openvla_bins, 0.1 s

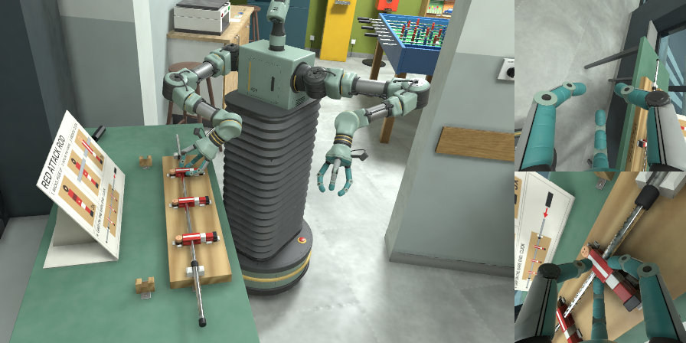R -267 -13 1532, -72 65 22, 65 54 53, 29, tips 0 -21 144, 21 9 145, -21 9 145. L 243 56 1324, -26 94 -22, -17 -27 -95, 49, tips 0 32 147, 28 -16 147, -28 -16 147. Base. Camera 1695, 6 -85 -53

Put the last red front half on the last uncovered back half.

128 128 127 128 128 128 79 128 128 128 129 129 128 127 129 128 128 128 128 128 128 128 89 128 128 128 128 128 128 128 128 128 128 128 128
